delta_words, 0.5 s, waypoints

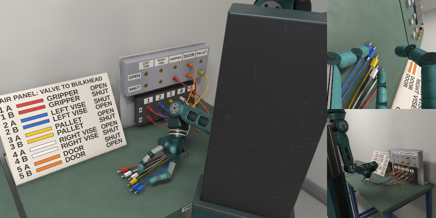R -28 677 746, -70 48 -53, -71 -55 43, 53, tips 0 -34 152, 31 18 152, -30 18 153. Base. Camera 739, 2 50 86, 100 -5 0

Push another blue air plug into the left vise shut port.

R left 1 down 12 near 2 ccw 1 tipright 2 close 1t500499500i501500500m500500500 B500500500
